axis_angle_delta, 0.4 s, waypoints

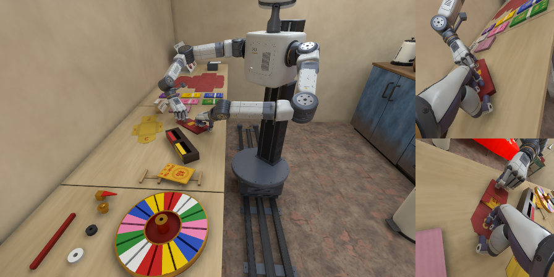R 555 -205 -1, 1 -7 -100, -4 100 -7, 19, tips 17 22 107, 17 69 107, 6 43 74, -10 40 66, -21 39 60. L 525 -25 6, 1 -25 -97, -3 97 -25, 12, tips 17 -27 107, 17 -66 108, 6 -43 74, -10 -40 66, -22 -39 60. Base. Camera 1077 698 525, -52 -66 -54, -77 64 -4

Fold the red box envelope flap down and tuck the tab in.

right position: -0.1 0.0 0.4; rotation: 0.96 0.25 0.12 1.8; gripper: 1.8; thumb: 0.0 0.4 -0.3; index: -0.2 0.5 0.3; middle: 0.0 0.0 0.0; ring: 0.0 0.0 0.0; little: 0.0 0.0 0.0
left position: 0.0 0.0 -0.8; rotation: 0.92 0.35 -0.19 0.6; gripper: 1.4; thumb: 0.0 -0.1 0.0; index: -0.1 -0.4 0.3; middle: 0.0 0.0 0.0; ring: 0.0 0.0 -0.1; little: 0.0 0.0 0.0
base: 0.0 0.0 0.0
